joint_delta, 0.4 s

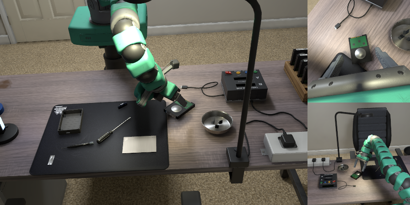R joints -36 27 16 3 22 36 52, 632 293 73, -41 39 -82, 69 72 0, 88. Torso joints 269. Camera 1578 265 804, -78 -4 -62, 0 100 -6

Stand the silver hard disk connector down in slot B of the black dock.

R524502487504514495501500
